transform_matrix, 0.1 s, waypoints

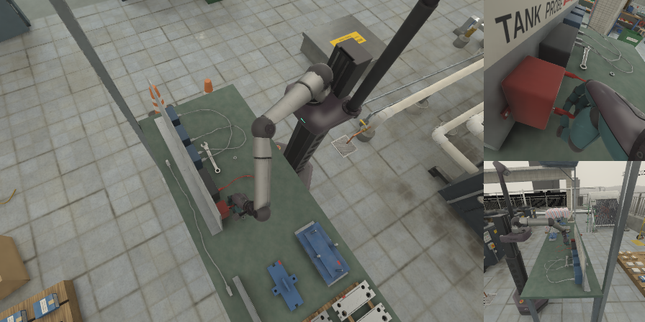R 609 226 40, 36 -5 -93, -8 -100 3, 0, tips 16 35 105, 19 56 107, 6 45 63, -10 43 56, -22 42 51. Base. Camera 763 498 1227, -25 -36 -90, -87 49 5
matrix: 0.931 -0.077 0.358 0.609 -0.062 -0.997 -0.055 0.226 0.361 0.029 -0.932 0.040; gripper: 0.000; thumb: 0.016 0.035 0.105; index: 0.019 0.056 0.107; middle: 0.006 0.045 0.063; ring: -0.010 0.043 0.056; little: -0.022 0.042 0.051
base: 0.000 0.000 0.000

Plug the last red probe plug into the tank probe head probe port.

matrix: 0.930 -0.079 0.359 0.610 -0.063 -0.996 -0.056 0.226 0.363 0.030 -0.931 0.040; thumb: 0.022 0.065 0.085; index: 0.026 0.029 0.084; ring: -0.010 0.043 0.055; little: -0.021 0.042 0.051
